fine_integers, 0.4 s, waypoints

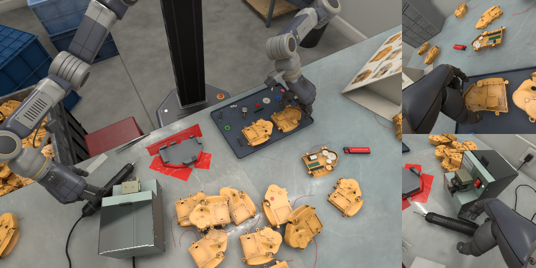R 562 -435 82, -23 20 -95, 85 51 -10, 60, tips 15 10 124, 23 84 125, 6 85 125, -10 40 66, -21 39 60. L 485 245 40, -1 0 -100, -79 -62 1, 50, tips 15 -2 124, 15 -91 125, 6 -43 75, -10 -40 66, -22 -39 60. Base. Camera 883 -178 738, -50 11 -86, 28 96 -4
56152,-43468,8223,-14180,-24527,-796,6002,1509,952,12449,2325,8449,12498,596,8458,12532,-999,4025,6626,-2143,3932,5967,48455,24491,4013,28159,-13747,-175,4981,1528,-248,12422,1545,-9108,12548,603,-4349,7465,-983,-4020,6644,-2166,-3919,6010,0,0,0

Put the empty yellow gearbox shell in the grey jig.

56160,-43459,8240,-14179,-24529,-794,6049,1525,967,12446,2375,8528,12463,595,8478,12535,-1001,4028,6633,-2096,3959,5945,48326,24471,2167,28230,-13781,-45,4997,1534,-164,12465,1550,-9126,12547,604,-4347,7508,-990,-4007,6696,-2147,-3930,6012,-3,0,0
